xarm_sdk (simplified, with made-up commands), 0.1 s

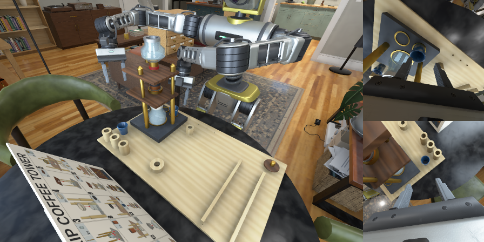R 447 -321 965, 23 39 -89, 90 -43 5, 61. L 276 -111 864, 29 9 -95, -38 93 -2, 56. Base. Camera 792 312 1296, -61 -47 -64, -64 77 4
right.set_servo_cartesian([447.0, -321.2, 965.1, 176.9, -26.7, 65.8])
right.set_gripper_position(469)
left.set_servo_cartesian([276.4, -111.2, 864.3, -178.5, 18.0, -157.5])
left.set_gripper_position(429)
base.move(0.0, 0.0, 0.0)

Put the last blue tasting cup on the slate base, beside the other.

right.set_servo_cartesian([471.9, -294.2, 907.6, 173.2, -39.2, 71.3])
left.set_servo_cartesian([267.4, -74.6, 881.5, -177.2, 13.6, -136.6])
base.move(-0.2, 0.0, 0.0)
